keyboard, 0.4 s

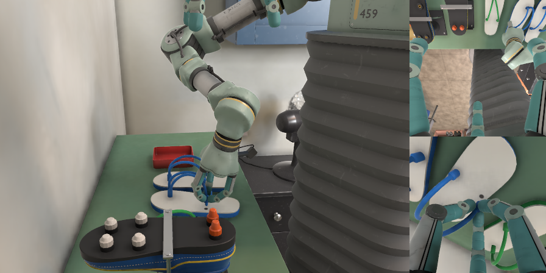R 7 421 709, -25 95 18, 2 19 -98, 7, tips 0 -12 145, 8 5 146, -10 7 146. L 22 16 530, 0 100 0, -59 0 81, 142, tips 0 82 147, 71 -41 147, -71 -41 147. Base. Camera 1257, 0 36 93, 100 0 0

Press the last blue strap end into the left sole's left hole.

R> a3 s2 i1 e1 j3 x7 middle 0 1 0
